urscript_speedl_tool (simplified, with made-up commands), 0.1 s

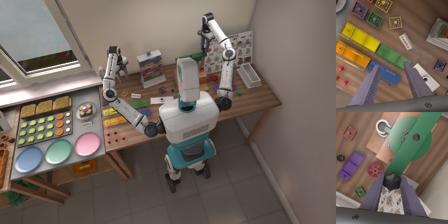R 227 1057 1255, 0 100 0, -61 0 79, 36. L -384 1083 1000, 0 100 0, 57 0 82, 53. Base. Camera 1391, -5 84 54, 100 5 0

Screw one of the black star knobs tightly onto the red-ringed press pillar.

right: speedl(in_tool([0.003, 0.007, 0.002, 0.00, 0.02, 2.08]), a=5)
right: rq_move(196)
left: speedl(in_tool([0.000, 0.000, 0.000, 0.00, 0.00, 0.00]), a=5)
left: rq_move(150)
set_base([0.000, 0.000, 0.00])
